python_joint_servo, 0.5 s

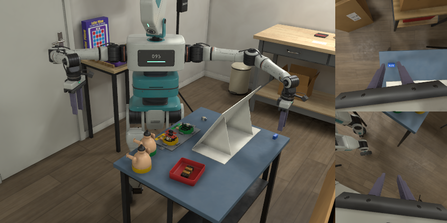R joints 103 75 -89 106 96 -101 -39, 409 -401 194, 0 0 -100, 94 -33 1, 43. L joints 100 74 -111 54 -81 83 -147, 422 662 84, 0 0 -100, 82 -58 0, 43. Torso joints 364. Base. Camera 1908 -66 979, -88 7 -47, 7 100 2
right.servo_j([1.792, 1.309, -1.559, 1.842, 1.682, -1.771, -0.685])
right.gripper.move(0.043)
left.servo_j([1.744, 1.294, -1.937, 0.938, -1.414, 1.441, -2.562])
left.gripper.move(0.043)
torso.move(0.364)
base.move(0.000, 0.000, 0.000)

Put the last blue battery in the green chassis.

left.servo_j([1.652, 1.281, -1.941, 0.920, -1.370, 1.352, -2.575])
